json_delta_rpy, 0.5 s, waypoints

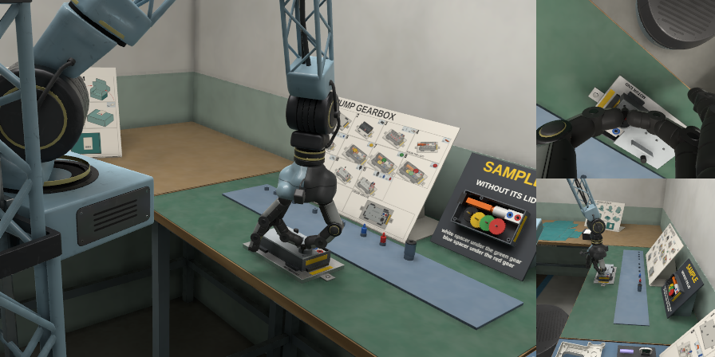R 510 -201 66, 1 0 -100, -32 95 0, 4, tips 0 -15 158, 30 94 176, 0 12 160, -30 103 173. Camera -465 -759 579, 79 53 -32, 57 -82 5

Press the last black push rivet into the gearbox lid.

{"arm": {"position": {"x": 1.5, "y": 0.0, "z": -4.8}, "rotation": {"roll": 0.4, "pitch": -2.8, "yaw": 0.0}, "grip": 0.00, "thumb": {"thumb_x": 0.0, "thumb_y": 5.7, "thumb_z": -4.3}, "index": {"index_x": 0.0, "index_y": 0.1, "index_z": -0.1}, "middle": {"middle_x": 0.0, "middle_y": -9.0, "middle_z": -5.8}, "ring": {"ring_x": 0.0, "ring_y": 5.0, "ring_z": -3.5}}}
